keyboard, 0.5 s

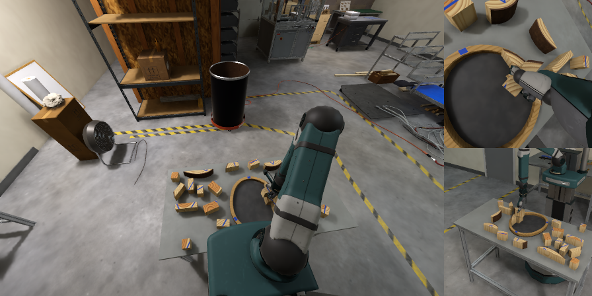R 247 859 354, -57 80 -20, 75 60 27, 0, tips 66 84 79, 23 52 77, 5 52 80. Base. Camera 976, 0 76 65, 100 0 0

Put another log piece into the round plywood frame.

> a34 r2 s5 e51
